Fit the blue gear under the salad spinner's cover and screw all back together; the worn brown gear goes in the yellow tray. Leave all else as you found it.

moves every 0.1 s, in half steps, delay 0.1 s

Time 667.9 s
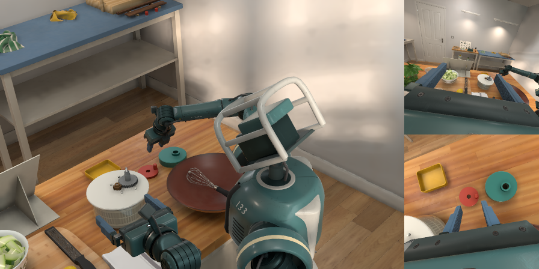C533 R439801691471588537578500563045e530749675 L449695481439508579580504560110e488764421

R446450407501490502500e441506494
R449450408501490502500
R448452406501490502500
R448456406503490503496
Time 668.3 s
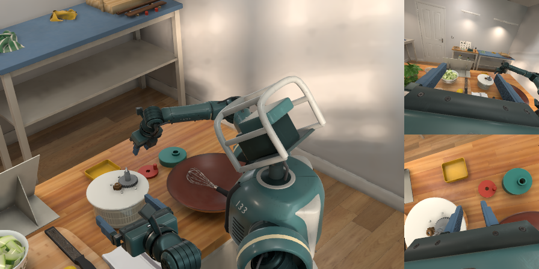C533 R428790672467588535573500569042e518751673 L449696481439507579580504560110e489764421

R445466403503488503500
R445478403501488502500
R446496407501490502500
R452512418503492503500
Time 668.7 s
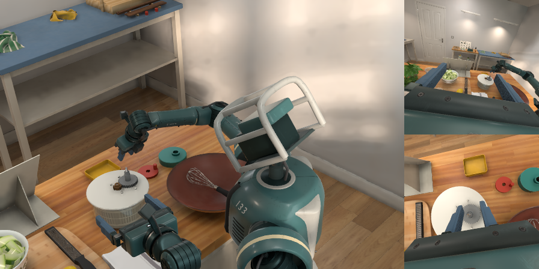C533 R417783652463587533567500574038e502753667 L449695481439508579580504560110e488764421

R470528447e465508479
R487534477
R496524495
hold
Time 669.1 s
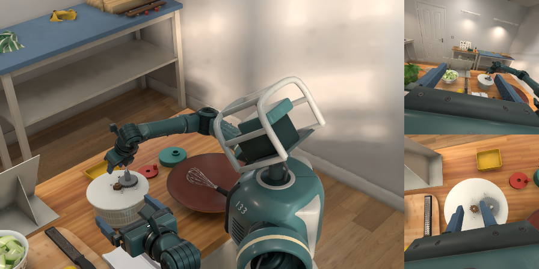C533 R410787641460586533564500577038e493755663 L449696481439508579580504560110e488764421

R500500500500498500500
hold
hold
R500512500
